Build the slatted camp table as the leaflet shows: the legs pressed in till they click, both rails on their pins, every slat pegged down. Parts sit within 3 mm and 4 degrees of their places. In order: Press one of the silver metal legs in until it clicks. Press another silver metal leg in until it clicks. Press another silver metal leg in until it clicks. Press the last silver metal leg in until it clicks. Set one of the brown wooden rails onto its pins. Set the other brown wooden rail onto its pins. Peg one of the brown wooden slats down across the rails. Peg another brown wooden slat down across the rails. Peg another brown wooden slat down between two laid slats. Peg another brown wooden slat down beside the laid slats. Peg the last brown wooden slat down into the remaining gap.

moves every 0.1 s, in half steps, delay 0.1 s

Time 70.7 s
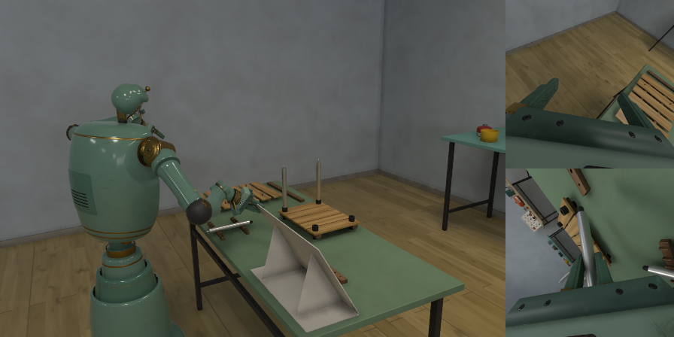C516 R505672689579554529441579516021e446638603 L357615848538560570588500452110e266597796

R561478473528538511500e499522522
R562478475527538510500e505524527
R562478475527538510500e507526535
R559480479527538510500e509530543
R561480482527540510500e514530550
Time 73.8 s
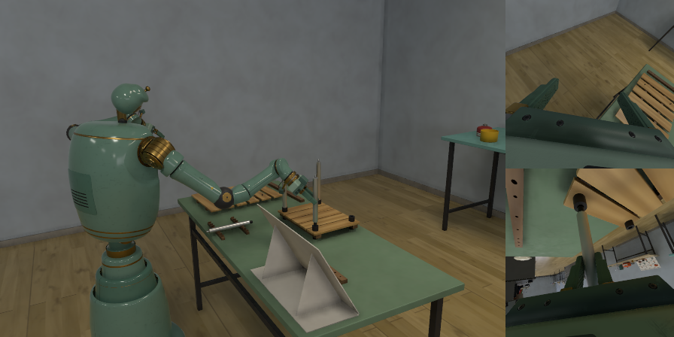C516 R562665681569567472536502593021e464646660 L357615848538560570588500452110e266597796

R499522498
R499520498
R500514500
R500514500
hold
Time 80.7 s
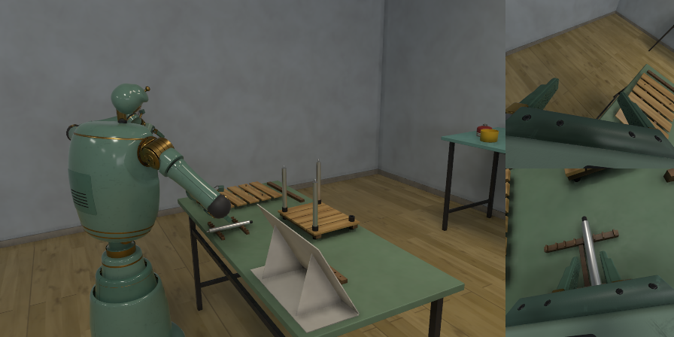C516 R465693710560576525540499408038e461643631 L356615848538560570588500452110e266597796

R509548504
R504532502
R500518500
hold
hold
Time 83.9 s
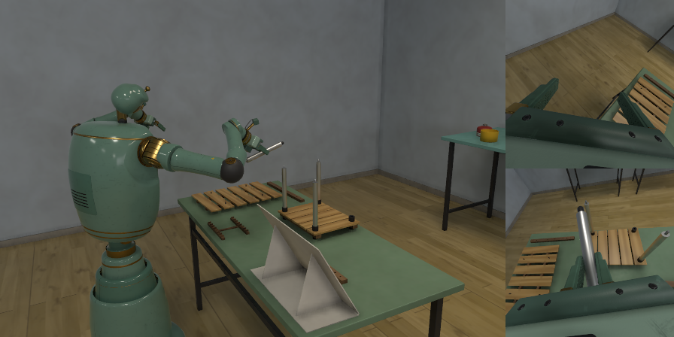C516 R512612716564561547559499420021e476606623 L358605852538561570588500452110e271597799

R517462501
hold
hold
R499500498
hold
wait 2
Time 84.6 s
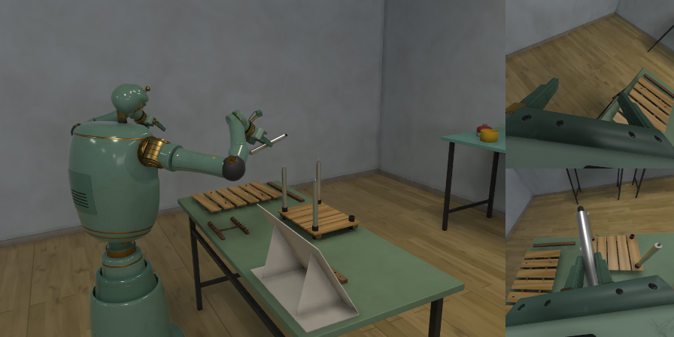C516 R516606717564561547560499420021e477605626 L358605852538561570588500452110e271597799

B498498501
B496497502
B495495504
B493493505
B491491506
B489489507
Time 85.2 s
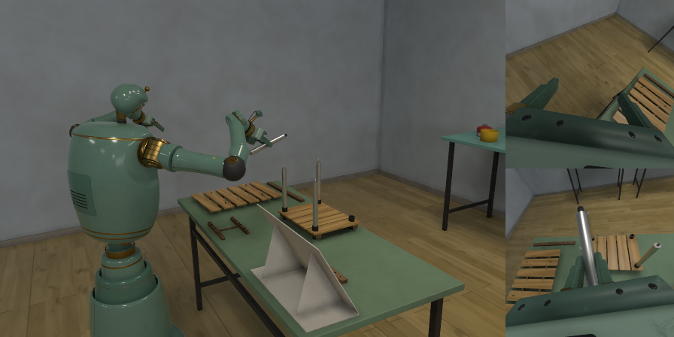C516 R515606715564561548561499420021e478605624 L357605849538561570588500452110e270597795

B487488508
R499498498 B485486510
B484484511
B482482512
B480481513
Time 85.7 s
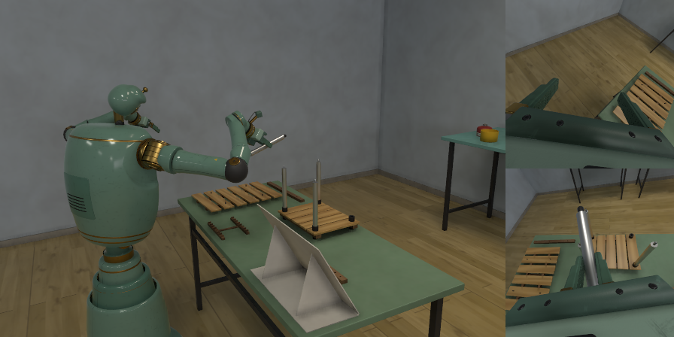C516 R515606711562561550563499422021e480605619 L352605840536561571589500455110e267597783

B479479514
B477477515
B475476516
B474474518
B473473518
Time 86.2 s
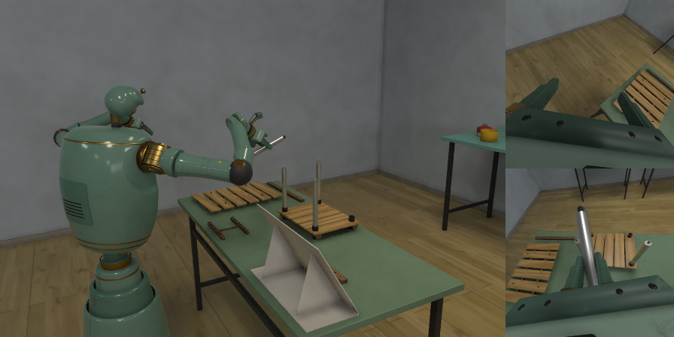C516 R514606704559561553567499426021e484605610 L345605824532561573592500460110e263597763

B471471519
B470471520
B469469522
B467467522
B466466523
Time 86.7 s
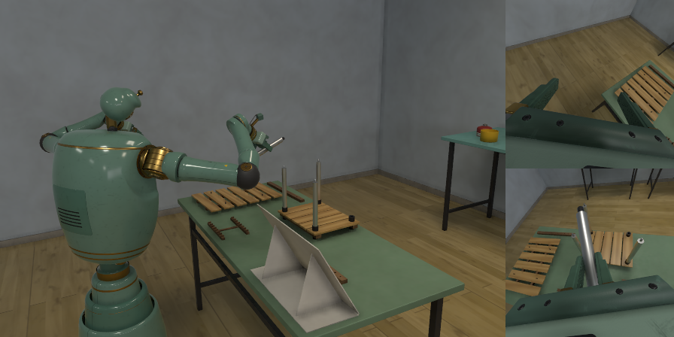C516 R514606695555561557572499431021e491605599 L336605802526561575594500467110e259597735

B464465524
B464464524
B463463525
B462462526
B461461526
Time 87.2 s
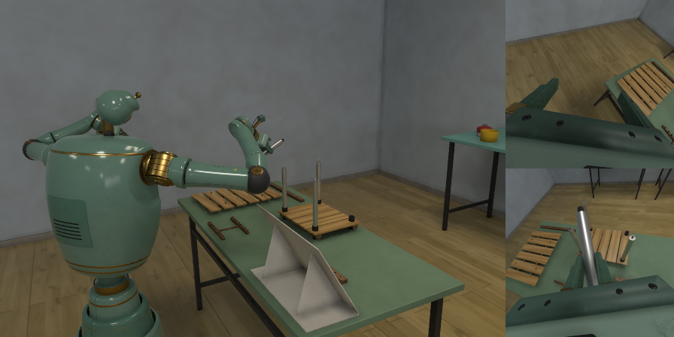C516 R514606683550561562578499437021e499605586 L328605775520561577597500475110e257597702

B460460526
B460460527
B459459528
B458457529
B458458528
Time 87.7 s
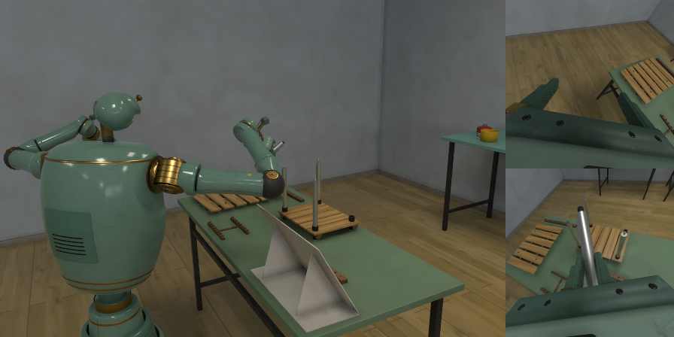C516 R516606670544561566584499445021e511605572 L321605743512561579599500485110e258597663

B457457529
B457457529
B456456529
B457456529
B457456529
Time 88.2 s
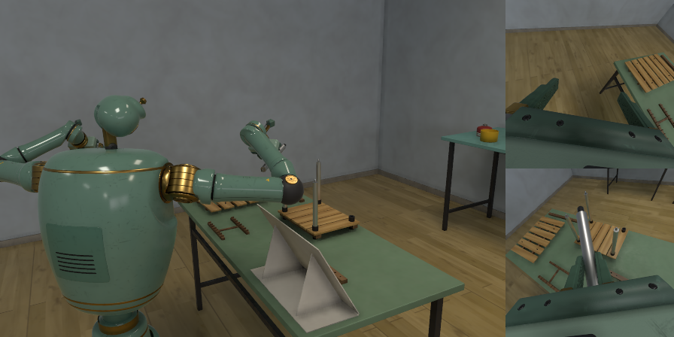C516 R519606656537561571589499454021e524605558 L318605709504561579600500495110e263597623

B456455530
B456456529
B457456529
B457457529
B456457530
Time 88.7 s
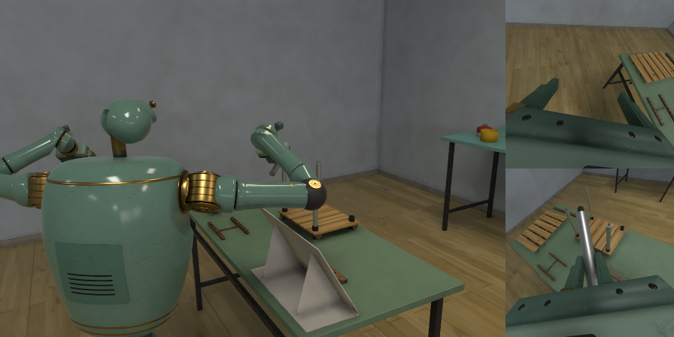C516 R524606643529560574593499464021e540605546 L319605673496560580600500506110e273597582

B457458529
B458457528
B458457528
B459458528
B460460527
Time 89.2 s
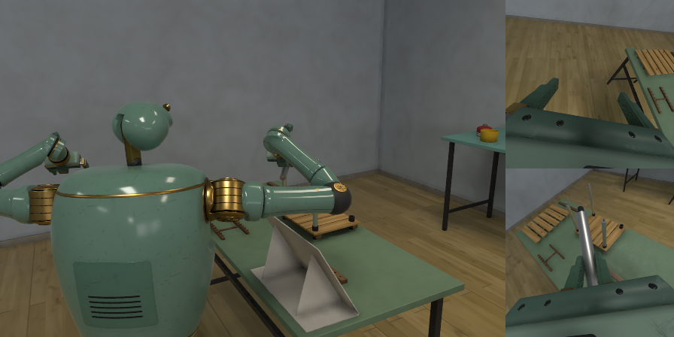C516 R530606630521561577597499474021e556605535 L323605639487561578599500516110e287597543

B460460527
B460460527
B461461526
B463463525
B464464524
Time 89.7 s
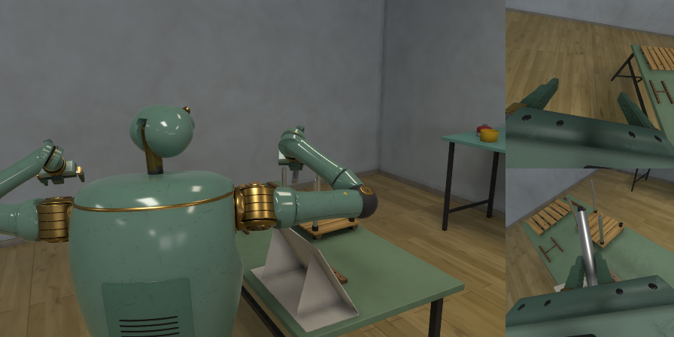C516 R537606619513561578599499484021e572605527 L330605607479561577597500526110e303597509

B464464524
B465465523
B467467523
B468468522
B469470520
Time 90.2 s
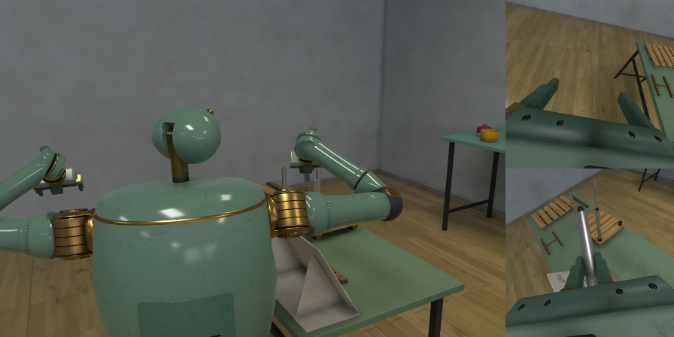C516 R544606610507560579600499492021e586605521 L338605580473560575594500534110e320597480

B470471520
B472472519
B474473518
B475475516
B477477515
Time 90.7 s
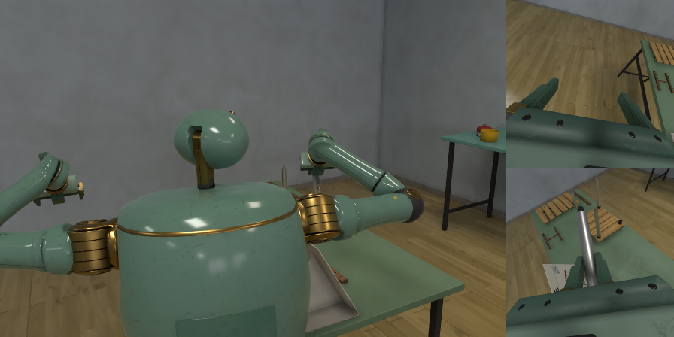C516 R550606603501561580600499499021e598605517 L347605559468561573591500540110e336597458

B478479515
B480481514
B481482512
B483483511
B485485510
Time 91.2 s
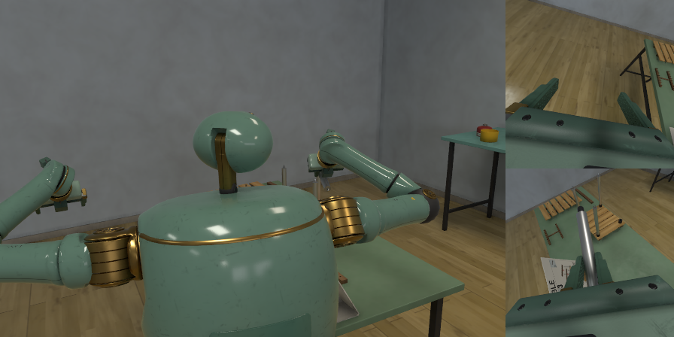C516 R554606598497561580600499504021e608605515 L354605544464561571589500545110e349597442

B487487509
B488489508
B490491506
B492492505
B494494504
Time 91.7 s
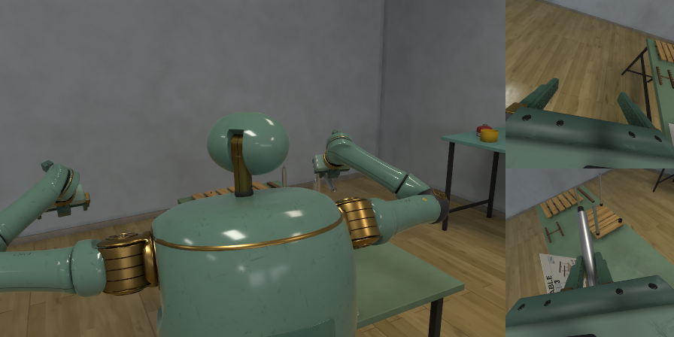C516 R557606595495561579600499507021e613605514 L359605535462561570588500548110e357597433

B496496503
hold
hold
hold
B500499500
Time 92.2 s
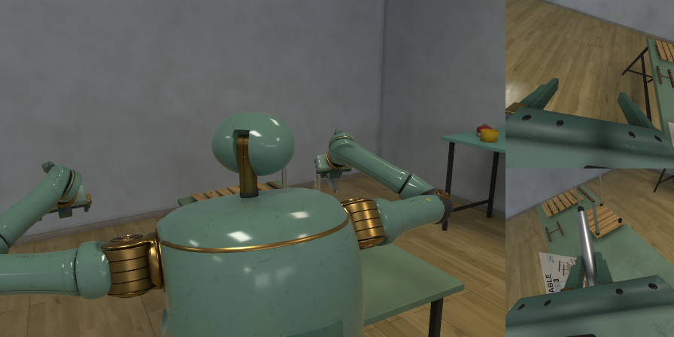C516 R558606594494561579600499508021e615605514 L360605532461561569587500549110e359597430

B499496502
B498492504
B497488506
B496484508
B495479511
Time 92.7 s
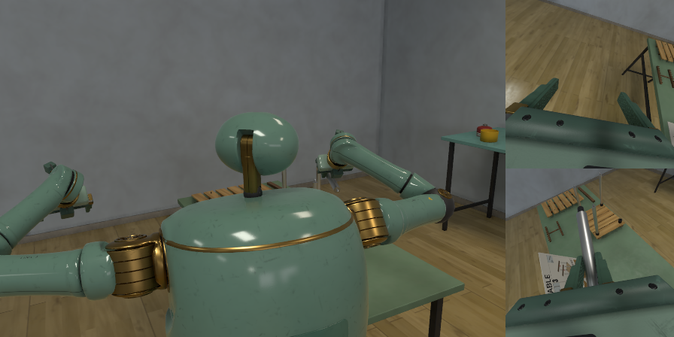C516 R560606595493561579600499509021e617605515 L362605531461561569587500549110e362597429

B494475513
B493471514
B492468516
B491464518
B491461520
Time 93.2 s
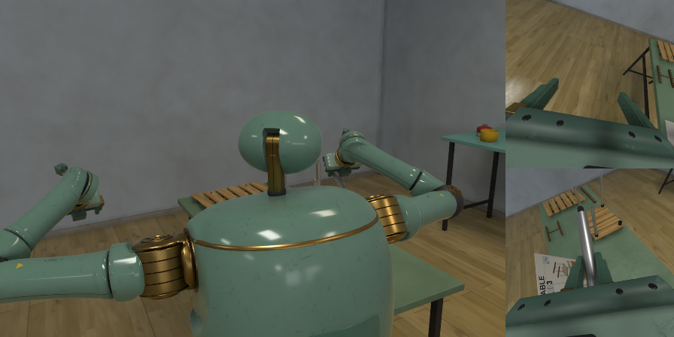C516 R566606599489561579599499514021e627605521 L371605526457561567585500553110e376597424

B490458521
B489454523
B489451524
B488450525
B488448526
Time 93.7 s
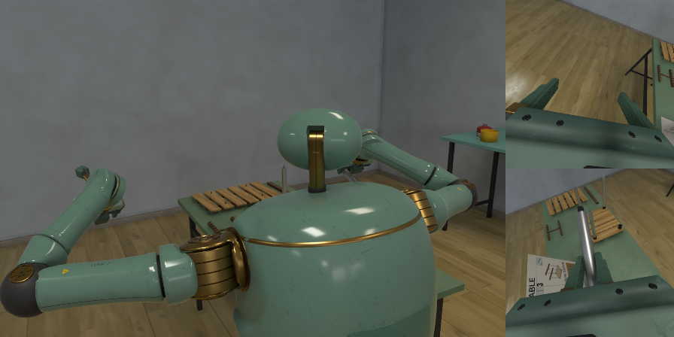C516 R575606605483561578598499522021e642605533 L387605517452561564580500560110e400597416

B487445527
B487445528
B487443529
B487442529
B487442528
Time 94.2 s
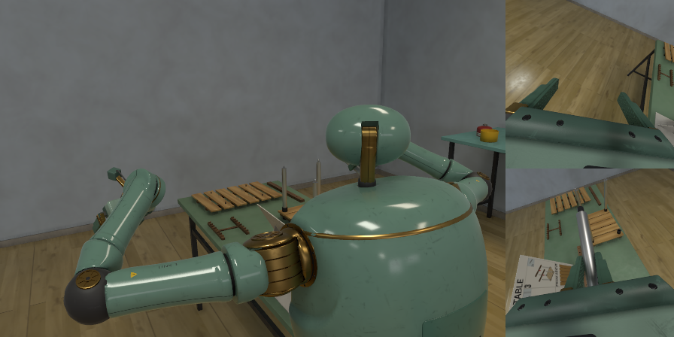C516 R587606615475561576595499531021e660605550 L408605508446561559574500568110e431597409

B487442528
B487442529
B487443529
B487443529
B487445527
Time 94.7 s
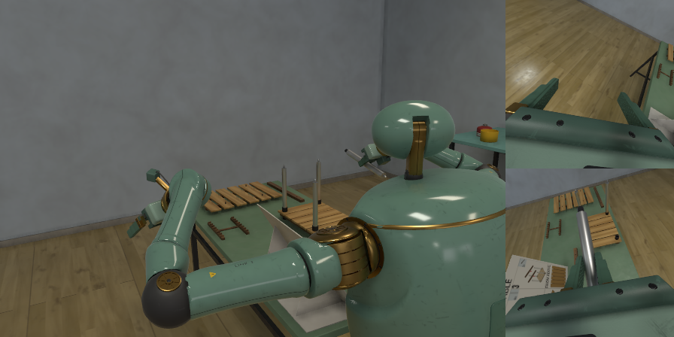C516 R597606626468561573591499541021e678605569 L432605502440561553566500575110e464597405

B487447526
B488448526
B489450525
B489453524
B489455522
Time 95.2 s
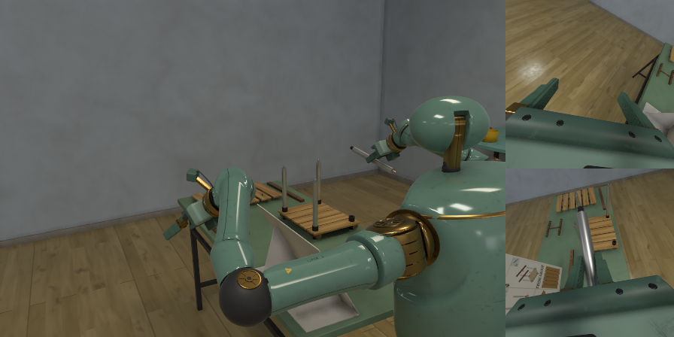C516 R607606637461561569587499550021e692605588 L453605497436561547559500581110e495597404

B490458521
B491461519
B492465517
B492468516
B493472514
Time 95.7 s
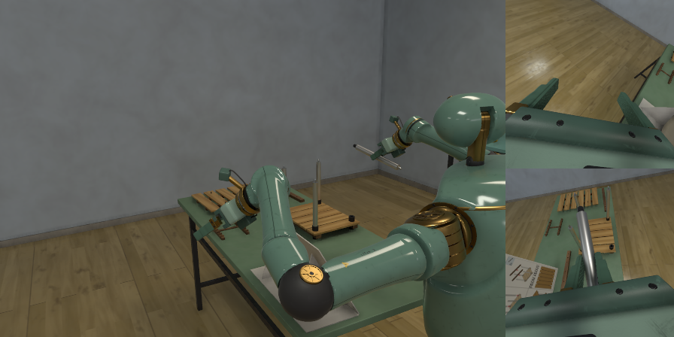C516 R613606647456561566583499556021e701605604 L470605496432561542553500585110e519597406

B494477512
B495480510
B496485508
B497489506
B499493503
